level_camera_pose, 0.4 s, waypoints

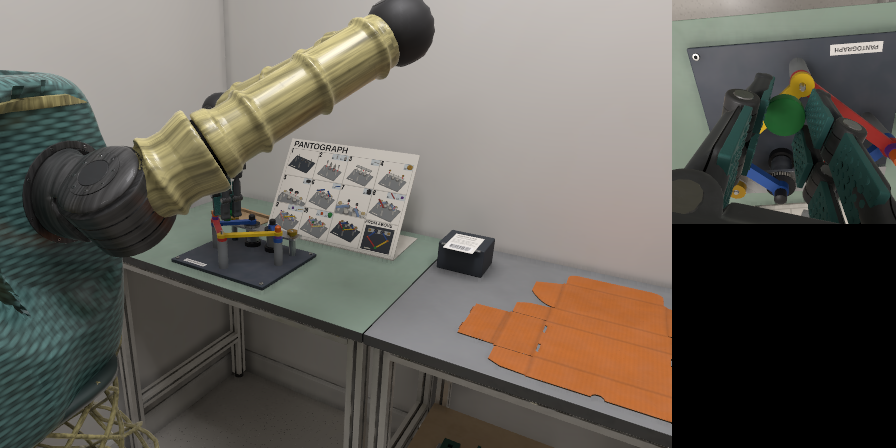R -253 394 1173, 1 100 0, -63 1 78, 27. Base. Camera 563, 1 34 94, 100 -3 0
R437599543501600500437501578027 B500500500

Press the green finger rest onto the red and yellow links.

R433604544500600501437500578000
